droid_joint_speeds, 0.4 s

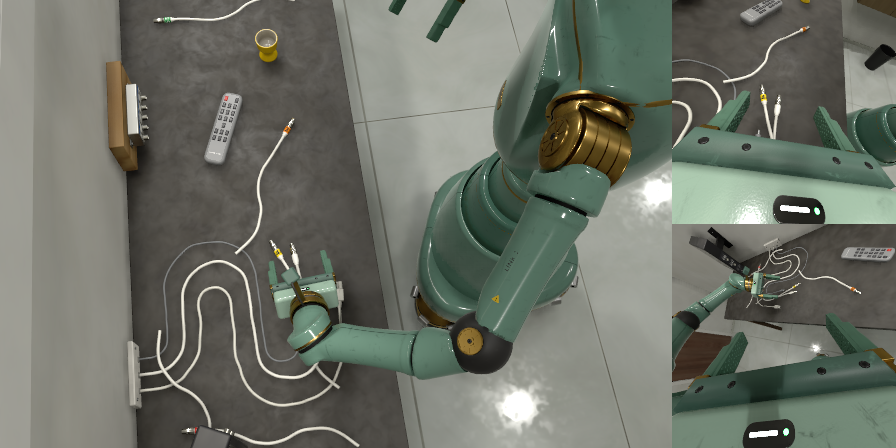R joints 86 39 -72 141 -135 71 52, 337 16 1185, 29 73 -62, 65 -63 -43, 110. L joints 25 66 -47 72 -54 63 -120, 444 395 887, 38 -74 -55, -89 -46 1, 90. Torso joints 397. Camera 276 784 2188, 9 -35 -93, -96 -26 1

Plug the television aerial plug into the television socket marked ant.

[0.00, 0.00, 0.00, 0.00, 0.00, 0.00, 0.00, 0.00, 0.01, -0.32, -0.04, -0.21, -0.05, -0.23, 0.04, 0.65, 0.000]
